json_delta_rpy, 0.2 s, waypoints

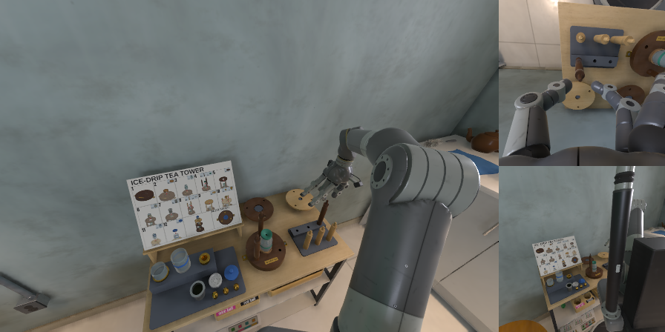R 636 -129 239, -2 4 -100, -43 90 5, 34, tips 0 -30 176, 30 124 157, 0 28 178, -30 124 157. Base. Camera 27 167 810, 81 9 -58, 12 -99 0

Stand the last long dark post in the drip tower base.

{"arm": {"position": {"x": 2.1, "y": 0.2, "z": -17.1}, "grip": 0.22, "thumb": {"thumb_x": 0.0, "thumb_y": -0.1, "thumb_z": 0.0}, "index": {"index_x": 0.0, "index_y": -0.5, "index_z": 0.6}, "middle": {"middle_x": 0.0, "middle_y": -0.3, "middle_z": -0.1}, "ring": {"ring_x": 0.0, "ring_y": -0.1, "ring_z": 0.1}}}
